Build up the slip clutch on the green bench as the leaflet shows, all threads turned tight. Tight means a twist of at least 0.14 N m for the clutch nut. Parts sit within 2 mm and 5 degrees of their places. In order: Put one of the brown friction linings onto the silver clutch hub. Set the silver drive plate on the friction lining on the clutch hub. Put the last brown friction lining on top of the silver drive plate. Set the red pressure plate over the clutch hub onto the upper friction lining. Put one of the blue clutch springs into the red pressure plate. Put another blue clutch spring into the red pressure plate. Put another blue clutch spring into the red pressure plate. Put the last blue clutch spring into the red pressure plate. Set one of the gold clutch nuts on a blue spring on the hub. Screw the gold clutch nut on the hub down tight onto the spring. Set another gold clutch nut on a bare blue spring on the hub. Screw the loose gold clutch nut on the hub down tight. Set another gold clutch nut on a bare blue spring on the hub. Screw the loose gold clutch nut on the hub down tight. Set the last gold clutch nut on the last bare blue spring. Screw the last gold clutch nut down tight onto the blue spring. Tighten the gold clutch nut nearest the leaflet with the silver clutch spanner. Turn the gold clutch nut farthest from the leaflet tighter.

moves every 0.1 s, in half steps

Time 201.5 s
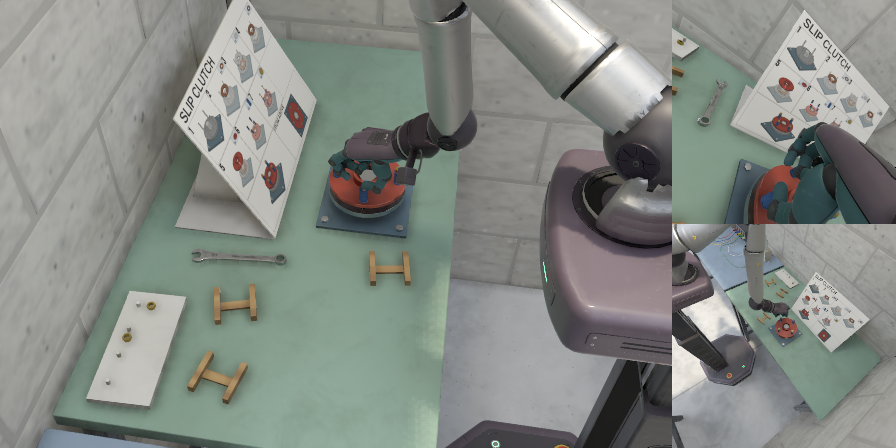C547 R505725485480597515411475538010t518529606i518566608m506543574r490540566l479539560e528596459

R379486405520494528500
R378488408510494520500
R376494408501494514500
R372496411495492507500
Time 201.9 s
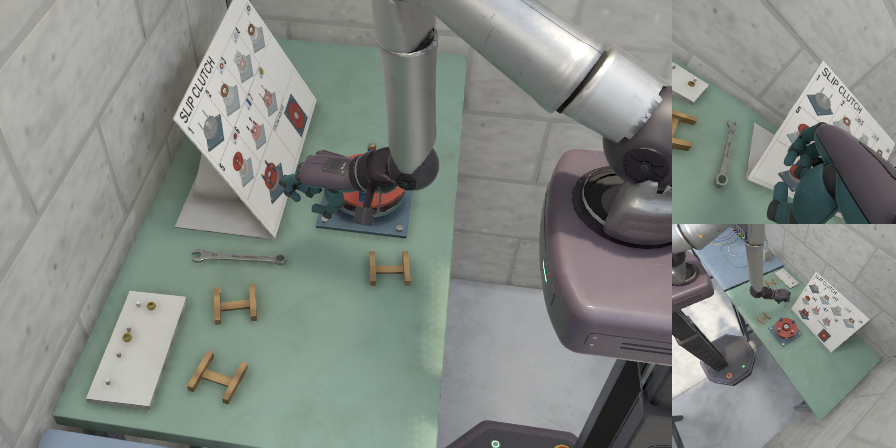C547 R483724470468593520413463533010t518529606i518566608m506543574r490540566l479539560e519599448

R372498409493492506500
R372498409493492504500
R372498409491492504500
R372504411490492502500
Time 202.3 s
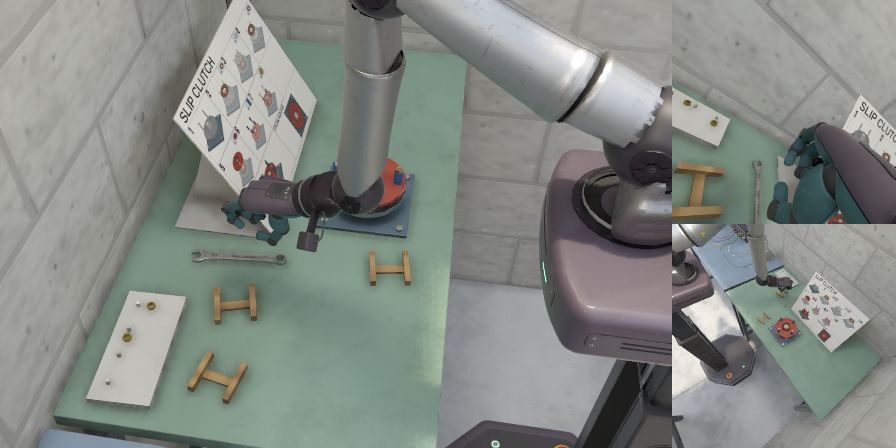C547 R460724454465593514412463531010t518529606i518566608m506543574r490540566l479539560e514599438

R373512413491492498500
R375528414491494486500
R376542416491494475500
R376552416491496467500
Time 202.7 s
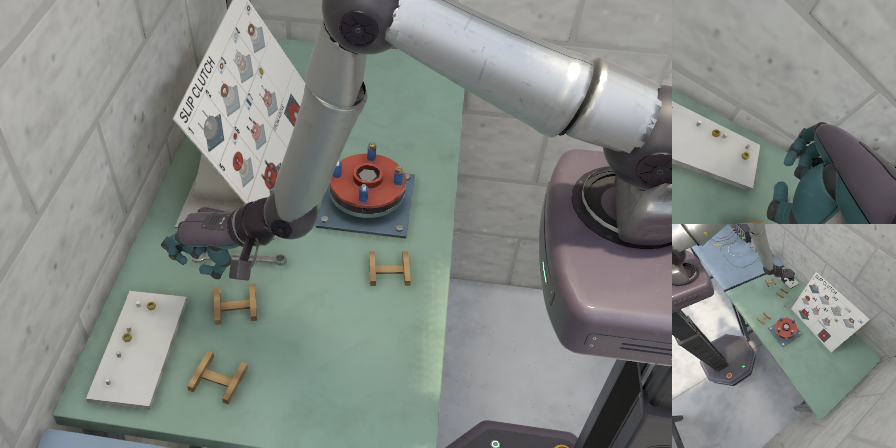C547 R439730440474596507408473529010t518529606i518566608m506543574r490540566l479539560e508604428

R378556420490494463500
R386556424490494463500
R399552432490494463500
R420548442492496473500
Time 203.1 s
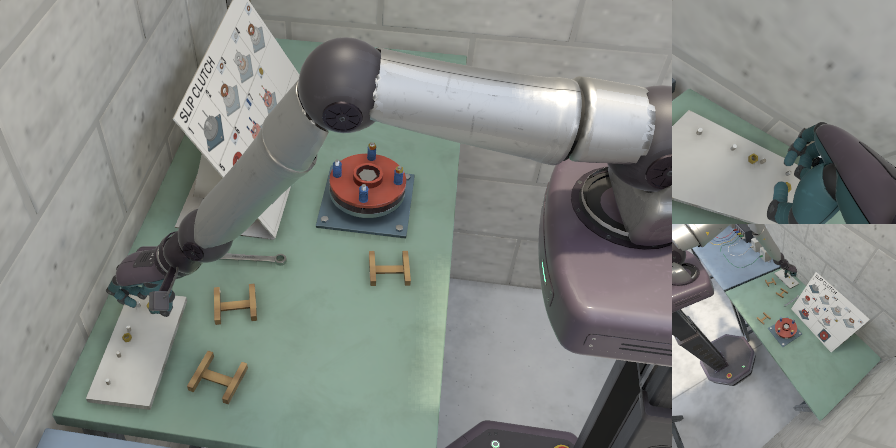C547 R420740427496600501404496528010t518529606i518566608m506543574r490540566l479539560e502617411

R441542453
R467530472499498494500
R485514489
hold
